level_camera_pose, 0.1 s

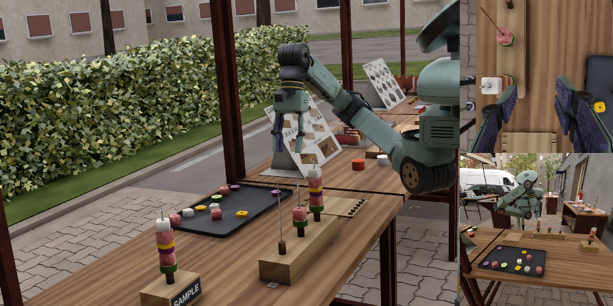R 127 358 1447, -15 96 -26, -86 0 51, 48. Base. Camera 1437, -2 24 97, 100 9 0
R532589612485596474414500551048 B500500500

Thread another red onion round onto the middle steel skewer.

R531595625485596474413500550048
